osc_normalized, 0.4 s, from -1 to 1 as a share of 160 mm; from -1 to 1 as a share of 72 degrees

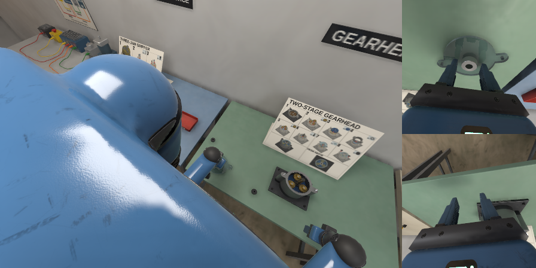R 445 -216 92, 31 0 -95, -35 93 -11, 50. L 364 276 29, 33 8 -94, -24 97 0, 52. Base. Head 52 57. Camera 73 55 852, 34 43 -84, 79 -61 0

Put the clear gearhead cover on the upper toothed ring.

[0.000, 0.000, 0.000, 0.000, 0.000, 0.000, -0.06, -0.005, -0.003, -0.030, 0.000, 0.000, 0.000, -0.02, 0.000, 0.000, 0.000, 0.000, 0.000]
